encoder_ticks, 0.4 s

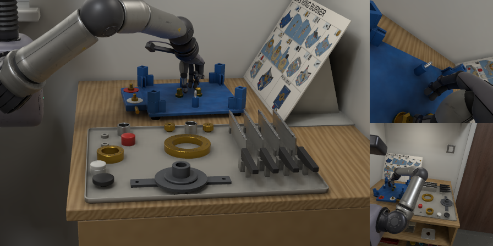R joints 132 18 50 92 -42 -34 -9, 516 75 40, 0 0 -100, 54 84 0, 33, tips 13 15 104, 20 61 105, 6 61 105, -8 34 55. Torso joints 613. Base. Camera 290 -1520 549, 12 93 -36, 99 -13 2
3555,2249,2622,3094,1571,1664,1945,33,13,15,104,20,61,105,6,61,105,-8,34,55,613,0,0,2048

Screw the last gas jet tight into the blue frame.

3603,2309,2603,3192,1543,1682,1973,24,13,20,104,20,58,105,6,57,105,-8,34,55,612,0,0,2048
